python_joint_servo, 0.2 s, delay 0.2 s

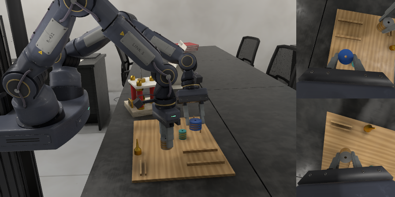R joints 2 43 -5 95 -25 43 -9, 502 -248 82, 0 0 -100, -37 93 0, 34. L joints -24 73 -10 54 18 49 107, 614 -109 86, 5 -43 -90, -99 -12 0, 45. Torso joints 504. Base. Camera 473 -1026 483, -3 95 -31, 100 1 -6
right.servo_j([0.031, 0.748, -0.089, 1.657, -0.435, 0.744, -0.157])
right.gripper.move(0.034)
left.servo_j([-0.419, 1.280, -0.168, 0.941, 0.306, 0.858, 1.863])
left.gripper.move(0.045)
torso.move(0.504)
base.move(0.000, 0.000, 0.000)

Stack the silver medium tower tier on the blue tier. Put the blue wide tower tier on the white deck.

right.servo_j([-0.200, 0.578, -0.141, 1.719, -0.343, 0.904, 0.234])
right.gripper.move(0.028)
left.servo_j([-0.388, 0.990, -0.128, 1.243, 0.263, 0.920, 1.664])
left.gripper.move(0.039)
